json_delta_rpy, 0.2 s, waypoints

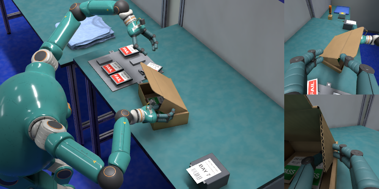R 611 -161 89, 95 21 -23, 21 -98 -2, 0, tips 0 -6 145, 12 8 145, -12 9 145. L 573 96 247, 42 -69 -59, -86 -51 -1, 42, tips 0 30 145, 12 -29 147, -12 -29 147. Base. Camera 189 -1343 1327, 18 72 -67, 97 -22 2

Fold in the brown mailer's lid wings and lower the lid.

{"right": {"position": {"x": 0.7, "y": -0.4, "z": -4.6}, "rotation": {"roll": -0.4, "pitch": 1.2, "yaw": -0.1}, "thumb": {"thumb_x": 0.0, "thumb_y": 20.2, "thumb_z": -12.5}, "index": {"index_x": 0.0, "index_y": -22.0, "index_z": -11.0}, "middle": {"middle_x": 0.0, "middle_y": -10.0, "middle_z": -4.0}}, "left": {"position": {"x": 21.0, "y": -29.3, "z": 21.2}, "rotation": {"roll": 1.3, "pitch": -4.1, "yaw": -8.6}, "thumb": {"thumb_x": 0.0, "thumb_y": 0.2, "thumb_z": 0.0}, "index": {"index_x": 0.0, "index_y": 0.2, "index_z": 0.4}, "middle": {"middle_x": 0.0, "middle_y": 0.1, "middle_z": 0.1}}, "base": {"forward": 0.1, "left": -0.4, "turn_left": 0.0}}
